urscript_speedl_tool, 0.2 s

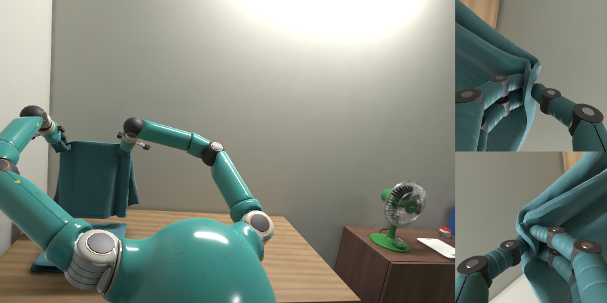R -395 274 1204, -35 53 77, -12 79 -60, 0, tips 0 -9 145, 12 7 146, -12 8 146. L -622 271 1153, -1 52 85, -38 -79 48, 3, tips 0 7 145, 12 -13 146, -12 -13 146. Base. Camera 669, 3 18 98, 99 -14 0

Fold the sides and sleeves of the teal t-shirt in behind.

speedl(in_tool([0.003, -0.038, 0.071, 0.23, -0.05, 0.00]), a=5) # right
rq_move(255) # right
set_thumb([0.000, 0.000, 0.000]) # right
set_index([0.000, 0.000, 0.000]) # right
set_middle([0.000, 0.000, 0.000]) # right
speedl(in_tool([0.002, 0.042, 0.070, -0.24, -0.01, 0.01]), a=5) # left
rq_move(255) # left
set_thumb([0.000, 0.000, 0.000]) # left
set_index([0.000, 0.000, 0.000]) # left
set_middle([0.000, 0.000, 0.000]) # left
set_base([0.000, 0.000, 0.00])
